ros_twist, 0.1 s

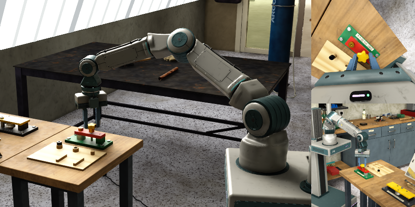R 662 -267 78, 0 0 -100, -88 -48 0, 34. Camera 248 1517 734, 9 -95 -30, -99 -10 1

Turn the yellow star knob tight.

twist: {linear: {x: 0.002, y: 0.011, z: -0.001}, angular: {x: 0.04, y: 0.05, z: -2.06}}
gripper: {position: 0.022}
